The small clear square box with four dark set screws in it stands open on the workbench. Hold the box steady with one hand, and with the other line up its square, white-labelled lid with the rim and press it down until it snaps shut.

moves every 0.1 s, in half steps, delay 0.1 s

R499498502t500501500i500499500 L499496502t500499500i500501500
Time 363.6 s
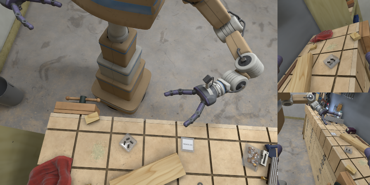C569 R421608367590517460463482409126t500426646i500574647e344608450 L541635292410517460470542586126t500575646i500426647e599622376

R502498501t500512500i500488500 L497496501493500496500t500488500i500512500
R506498496500502500500 L496494501482502490500i500512500
R514500488502504501500t500511499i500489499 L492492499467506479500t500489500i500511500
R521502480504506501500t500507499i500490499 L487488496448510466500t500493500i500511500
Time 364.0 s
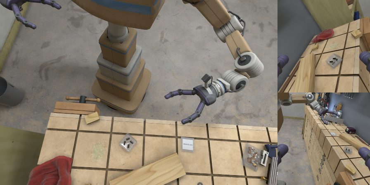C569 R422608366590517459462482409110t500437646i500562647e345609449 L540635292410519460474552582110t500564646i500437647e599622376

R525502475504508501500t500506500i500489500 L483486494435512460500t500494500i500511500
R528502471504508501500t500505500i500490500 L481486494430514456500t500495500i500511500
R530502472506508502500t500506500i500495500 L479486493429516453500t500494500i500504500
R528502473506510502500t500507500i500496500 L479484493430518452500t500493500i500504500
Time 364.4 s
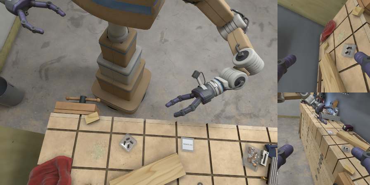C569 R428609359587519455457485411090t500444646i500551647e346613441 L536633290413526457503588548090t500556646i500449647e601619376

R526504473503510503500t500499500i500494500 L481484494431520452500t500497500i500501500
R528504471504508501500t500508501i500480499 L481484494432522450500t500497500i500513499
R528502471504508501500t500502500i500499500 L481486494432524450500i500502500
R526502471504510501500t500504500i500499500 L481486494434526451500t500497500
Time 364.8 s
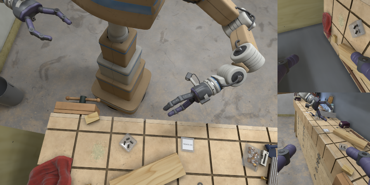C569 R434610352584522450452488413073t500450647i500539646e349617432 L532630288418534455541591495078t500551646i500456647e603614373

R528502471504510501500t500500499i500510500 L481484494436528452500
R530502474504508501500 L478484495435530449500
R528502473504508501500 L478484495437530450500
R526502471504510501500 L481484494437532448500
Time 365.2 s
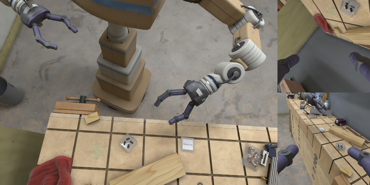C569 R440612345581524446447490416079t500452646i500547646e354619422 L528628286422542454563556445079t500548646i500453647e605607369

R526502471504510501500 L481484494439534448500
R528502473504508501500 L479484493439536448500
R528504473504508501500 L479484493441536449500e502450467
R528504471504510501500 L478484495443538448500
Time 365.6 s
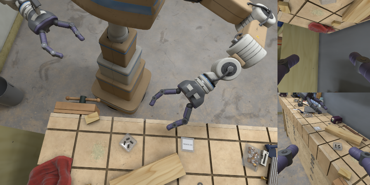C569 R447613338577527442441492419080t500452646i500548646e359621413 L524626283428549452555498416079t500548646i500453647e606600363

R528502471504510501500 L478486495443540448500
R528502473504510501500 L481484494445542448500
R528500473504510501500 L481484494448542447500
R528502473504508499500 L480486496448542447500
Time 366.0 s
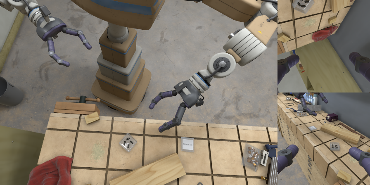C569 R453614330572529437436494424080t500452646i500548646e365622405 L520623281434557451517447417079t500548646i500453647e605589356

R528502471503508499500 L479484493448546447500
R528502471502510501500 L479484493450548448500
R526502473504510501500 L481486494454548447500
R528502473504510501500 L478484495454550447500
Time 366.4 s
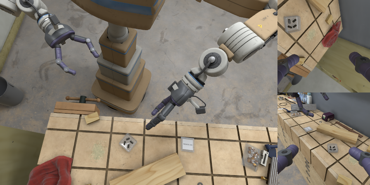C569 R459615323568531434431496428080t500452646i500548646e373622398 L516621279440563450464424446079t500548646i500453647e602577348

R528502473502510501500 L478484495456550448500
R528502471502508501500 L479484493457552446500e468446470
R528502471503508499500 L481484494459554446500e463452471
R528502473504510499500 L479486493461554447500e462452475
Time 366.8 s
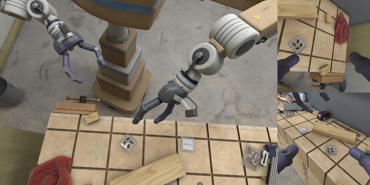C569 R466616316563533430427497432080t500452646i500548646e380622392 L511618277448569450423437494079t500548646i500453647e595564342

R528500473504510501500 L478486495462556448500
R528500473502510501500 L478484495462558448500
R525502476502508501500 L481484494468552451500
R521500482503506499500 L484488497473544460500
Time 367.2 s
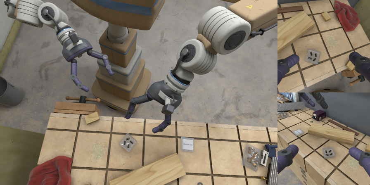C569 R472618309558535427422499437080t500452646i500548646e389622387 L507616275455574450413476543079t500548646i500453647e587553337

R515498486501506498500e529506495 L488490498482534471500
R509498492500504500500e527510501 L494492500489522482500
R503498499e516508501 L497494503494510492500
R501498503e506502500 L497496503497502497500
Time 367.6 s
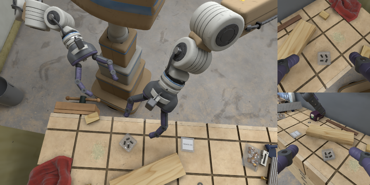C569 R475618306556536425420500440080t500452646i500548646e395622386 L505615274459577451422499563079t500548646i500453647e581547335

hold
L499496504
hold
hold
R499496504
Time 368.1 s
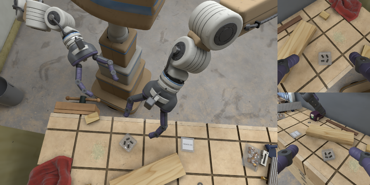C569 R475618305556536425420500440080t500452646i500548646e396623386 L505615274459577450423500563079t500548646i500453647e580547335

R498494506 L498494506
hold
L498494506
R499496504
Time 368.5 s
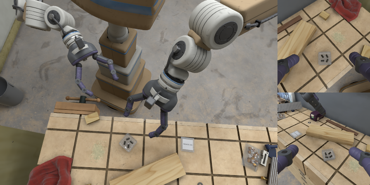C569 R475618306556536425420500440080t500452646i500548646e396623386 L505614274459576450422500563079t500548646i500453647e580546335

hold
L499498504
R499500504 L499502504
R499510504e500512500 L499510504e494506500
R497522503e501526498 L499522504e491512503
R497534503e501536498 L499532504e490520505
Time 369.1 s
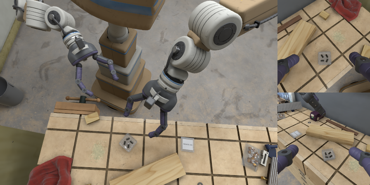C569 R475619306556536425420500440080t500452646i500548646e395624386 L505616274459576450422500563079t500548646i500453647e580547335

R499540504e500542500 L499538504e491526503
R499546504e499546502 L499546502e492532499
R499546504e499546502 L501548503e492534499
R499544502e500544500 L499544504e492536498
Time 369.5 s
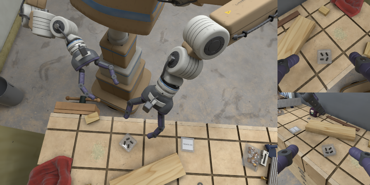C569 R475628306556536425420500440080t500452646i500548646e395633387 L505625274459576450422500563079t500548646i500453647e578552336

R499536502e501540498 L499534504e494534500
R499536504e501540498 L499534504e494534500
R501538504e501540498 L499538504e494536498
R499534504e501538498 L499536504e494534498
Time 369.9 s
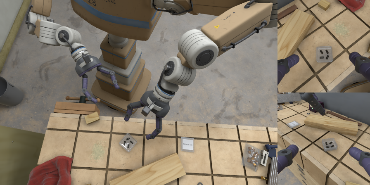C569 R475638306556536425420500440080t500452646i500548646e395643387 L505635274459577450422500563079t500548646i500453647e577560337

R499536504e501540498 L499538504e494536498
R499538504e501542498 L499538502e494538498
R499538502e501542498 L499538502e494538498
R499538502e501540498 L499536504e494538498
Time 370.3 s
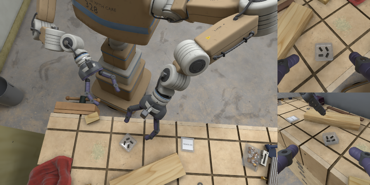C569 R475647306556536425420500440080t500452646i500548646e395652386 L505644274459576450422500563079t500548646i500453647e577567337

R499538504e499540497 L499536504e494536498
R499534504e499538496 L499534504e496536499
R499536504e501540496 L499534504e496536499
R499536502e501540496 L499536504e494536498
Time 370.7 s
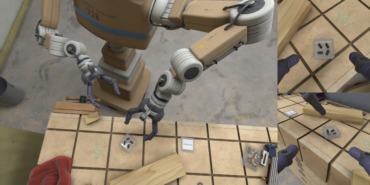C569 R475656306556536425420500440080t500452646i500548646e395661386 L505653274459576450422500563079t500548646i500453647e576575337

R499538502e501542496 L499538504e494538498
R499536504e501540496 L499534502e496536499
R499528504e500536494 L501528503e496532501
R499516504e501526490 L499518504e494524504
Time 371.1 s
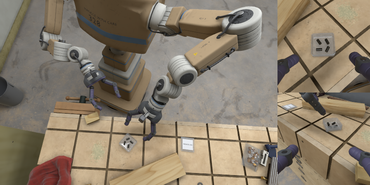C569 R475665306556536425420500440080t500452646i500548646e395671386 L505662274459577450422500563079t500548646i500453647e575583337

R499506504 Le495510503
hold
hold
L501500503
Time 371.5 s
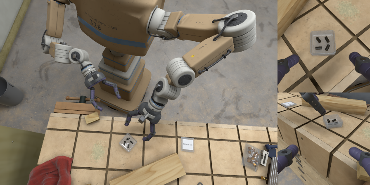C569 R475667306556536425420500440080t500452646i500548646e395674384 L505664275459576450422500563079t500548646i500453647e575586339

hold
L499498502
L493506496
L485518487
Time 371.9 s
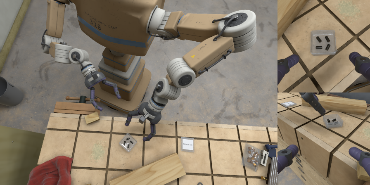C569 R475668306556536425420500440080t500452646i500548646e395674384 L505665274459576450422500563079t500548646i500453647e575586338

L480530477
L476538469
L476542471e475536456
L478538476e481540460
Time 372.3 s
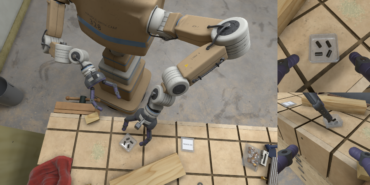C569 R475668306556536425420500440080t500452646i500548646e395674384 L501671269460577450422500563079t500548646i500453647e569588332

L485528482
L490520491
L494510498
hold
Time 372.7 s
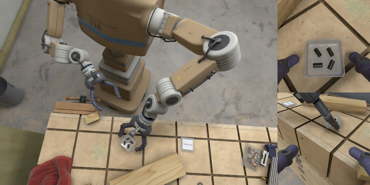C569 R475668306556536425420500440080t500452646i500548646e395674384 L498679264460577450422500563079t500548646i500453647e566594326

hold
Lt500499500i500502500
Lt500497500i500504500
Lt500496500
Li500504500
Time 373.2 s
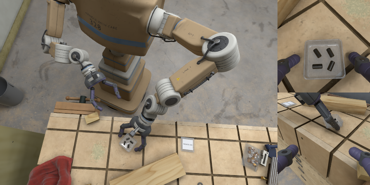C569 R475668306556536425420500440080t500452646i500548646e395674384 L498679264459576450422500563075t500547646i500455647e565594326

Lt500497500i500505500
Li500505500
Lt500496500i500505500
Lt500496500i500505500
Lt500496500i500505500
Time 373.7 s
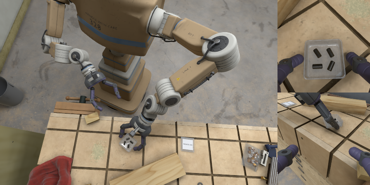C569 R475668306556536425420500440080t500452646i500548646e395674384 L498679264459576450422500563065t500543646i500461647e565594326

Lt500495500i500505500
Lt500495500i500505500
Lt500499499i500502499
Lt500496499i500508498
Lt500491498i500515497
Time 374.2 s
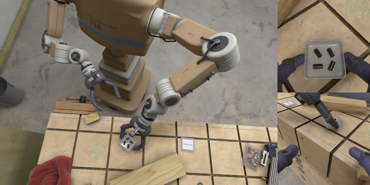C569 R475668306556536425420500440080t500452646i500548646e395674384 L498679264459576450422500563057t500538646i500464647e565594326

Lt500488498i500517496
Li500516497
Lt500487498i500517497
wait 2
L499484502
L498470506500502500500
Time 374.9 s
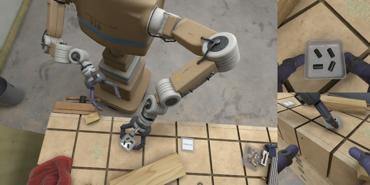C569 R475668306556536425420500440080t500452646i500548646e395674384 L498679264459577450422500563055t500537646i500466646e565595326

L496460520500508500500
L493456535502514501500
L490470549500520500500
L488488555500524500500
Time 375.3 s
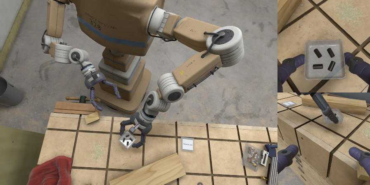C569 R475668306556536425420500440080t500452646i500548646e395674384 L497672268456577453426500568055t500537646i500466647e568591330

L487506553500524500500
L489518545500520500500
L493528527502512501500
L498530514502506501500
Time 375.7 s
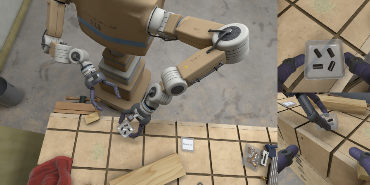C569 R475668306556536425420500440080t500452646i500548646e395674384 L494673279449577460439500579055t500537646i500466647e573592332

L498524506
L499516504
hold
hold
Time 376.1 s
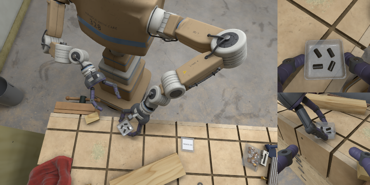C569 R475668306556536425420500440080t500452646i500548646e395674384 L494679280448577463441499581055t500537646i500466647e572595329

L499498504
hold
Lt500491499i500514498
L499496502t500497500i500505500
L499494502t500501500i500499500
Lt500503500i500497500
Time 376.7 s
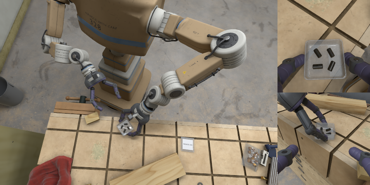C569 R475668306556536425420500440080t500452646i500548646e395674384 L494679280448577462441499581056t500538646i500465647e572595329

L499494502t500505500i500495500
Re484482491 L499494504t500509500i500489500
Re466464482 L499494504t500506500i500492500
Re462454481 Lt500502500
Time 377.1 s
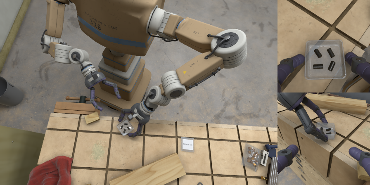C569 R475668306556536425420500440080t500452646i500548646e394673384 L494679280448577463441499581067t500543646i500460647e573595330

R500498500e471458484 L501492503
R504500495e494482492 L504482506
R508504488 L511468510500498500500
R516510482 L524452510498494499500
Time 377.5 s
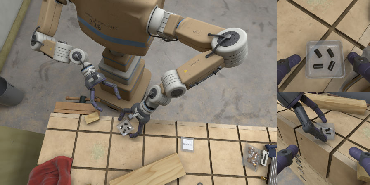C569 R475668305556536425420500440080t500452646i500548646e389666381 L494677281448577463441499581074t500546646i500455647e573594331

R518512477500502500500 L544446508498490499500
R519514473 L570460504501480498500
R520514471 L593476499501470498500
R521514473 L601488495500466500500e560530543
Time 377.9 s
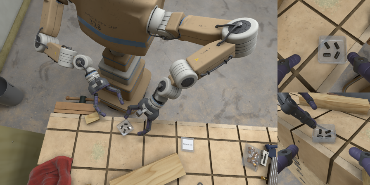C569 R479671299555536425419500441080t500452646i500548646e394666379 L505668282452577458434500575074t500545646i500455647e582592339

R522514471 L604494492500464500500e556540540
R520514471498502499500 L604498492501462498500e549540537
R519514473 L606498493501462498500e543538537
R516510478 L604496492499464497500
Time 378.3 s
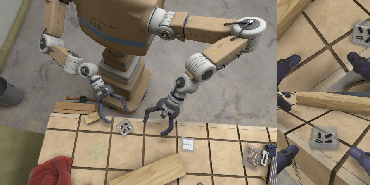C569 R484675292555536425419500441080t500452646i500548646e400665377 L527667279464576447417499555074t500545646i500455647e596601349

R515510480 L606496493499464497500
R514510483 L601498493501464496500
R511506485 L599498493501466496500
R508504488 L585496496499470497500
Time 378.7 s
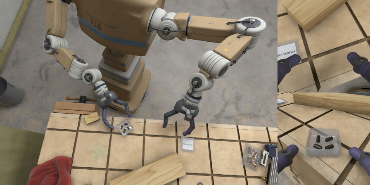C569 R488678287555536424419500441080t500452646i500548646e406664376 L550666276479576439405499532074t500545646i500455647e602606358

R509502492 L566496497499476497500
R504502493e511488493 L547496499501482498500
R503500497e507486492 L530496499500488500500
L514496502
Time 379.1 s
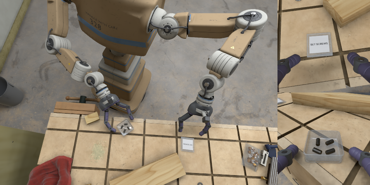C569 R490680284555536424419500441080t500452646i500548646e409662375 L565666275491577436401500514074t500545646i500455647e604604363

R499496502 L503496503
hold
hold
hold
Rt500504500i500497500 L496506492
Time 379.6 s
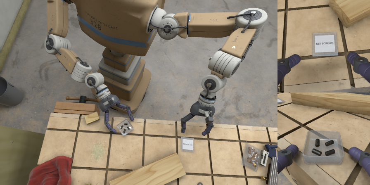C569 R490680284555536424419500441080t500452646i500548646e409661375 L567666275492577436401500512074t500545646i500455647e604604364

Rt500506500i500495500 L495518484
Ri500495500 L494526475
Rt500505500i500495500 L491530470499500497500
R499496504t500505500i500495500 L493530470
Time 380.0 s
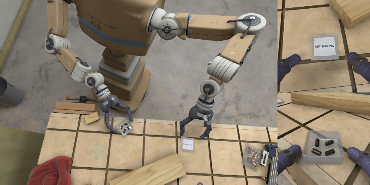C569 R490680284555536424419500441071t500457646i500544646e409661375 L566670271492577436401500512074t500545646i500455647e604608359

Rt500505500i500495500 L495526475
Rt500505500i500495500 L496522480
Rt500505500i500495500 L496518486
Rt500504500i500495500 L498512493
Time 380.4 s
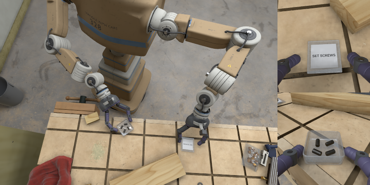C569 R490680284555536424419500441060t500462646i500539646e409661375 L565677264493577436401501512074t500545646i500455647e603615352

Rt500501500i500497500 L498506499
Rt500506499i500489499 L499502504
Rt500512498i500482497
Rt500514498i500480496
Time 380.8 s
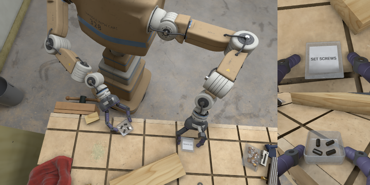C569 R490680284555536424419500441057t500464646i500537647e409661375 L565680263493577436401501512074t500545646i500455647e603618351

Rt500515497i500479495
Rt500515497
L499500502
L499504504
L501496504
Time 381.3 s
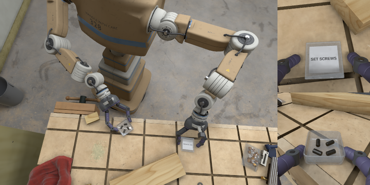C569 R490680284555536424419500441055t500465646i500536646e409661375 L565680263493576436401501512074t500545646i500455647e603618351

hold
hold
L499496504
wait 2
Lt500497500i500503500
Lt500495500i500505500
Lt500495500
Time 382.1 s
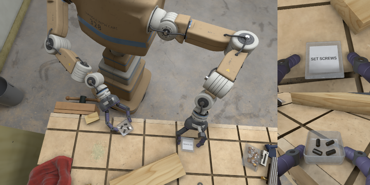C569 R490680284555536424419500441055t500465646i500536646e409661375 L565680263493577436401501512073t500545646i500455647e603618351

Lt500495500i500505500
Lt500495500i500505500
Lt500501500i500505500
Lt500501500i500505500
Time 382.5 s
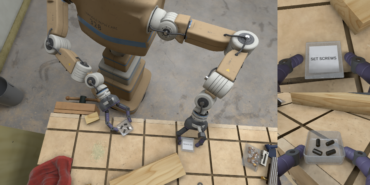C569 R490680284555536424419500441055t500465646i500536646e409661375 L565680263493577436401501512064t500541646i500460647e603618351

Li500505500
Li500505500
Li500505500
Li500505500
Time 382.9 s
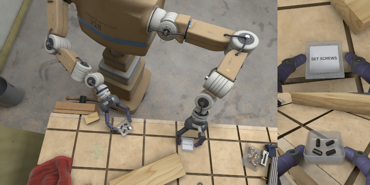C569 R490680284555536424419500441055t500465646i500536646e409661375 L565680263493577436401501512060t500541646i500465647e603618351

Li500505500
Li500505500
Li500506500
Li500506500
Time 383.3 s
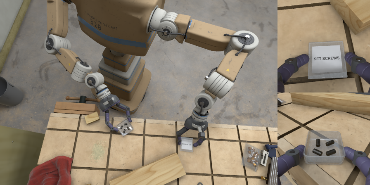C569 R490680284555536424419500441055t500465646i500536646e409661375 L565680263493576436401501512055t500542646i500470647e603618351

Lt500497500i500504499
Lt500493499i500508497
Lt500492499i500509497
hold
Lt500493499i500508498
Lt500494499i500509498
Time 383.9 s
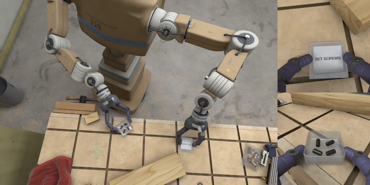C569 R490680284555536424419500441055t500465646i500536646e409661375 L565680263493576436401501512045t500537646i500476645e603618351

Lt500495499i500508498
Lt500494499i500510498
Lt500493499i500511497
Lt500492499i500512497
Lt500491499i500513496
Lt500490498i500515495
Lt500489498i500516495
Lt500488498i500517494
Lt500487498i500518494
Lt500486497i500520493
hold
Lt500484497i500522492
L499486504t500483497i500523491
L499472504t500482496i500524490
